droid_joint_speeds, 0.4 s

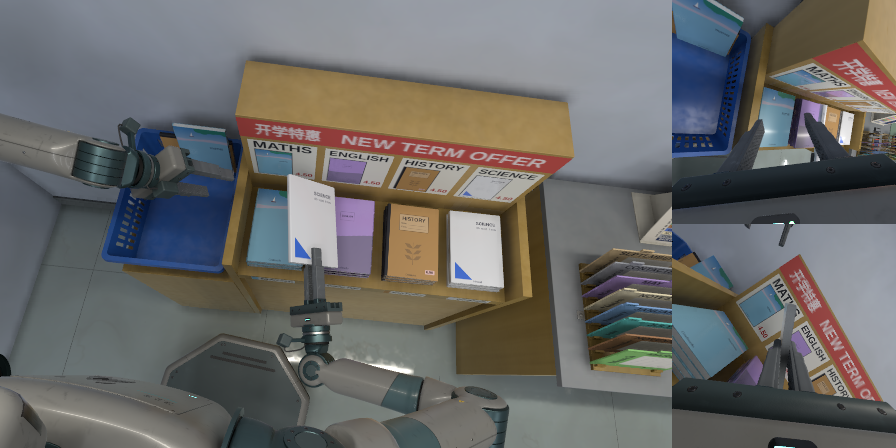R joints 23 51 -96 120 98 74 64, 460 -180 298, 96 27 8, 11 -64 76, 12. L joints 86 44 -105 130 49 -50 -49, 540 64 394, 37 -49 -79, 39 -69 61, 70. Torso joints 869. Base. Camera 194 -207 1248, 35 -1 -94, 21 -97 9

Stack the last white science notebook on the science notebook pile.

[0.13, 0.54, -0.02, -0.16, 0.01, -0.27, 0.27, 1.00, -0.13, -0.16, 0.05, -0.31, -0.05, -0.61, 0.91, 0.40, 0.003, 0.000, 0.000, 0.000]
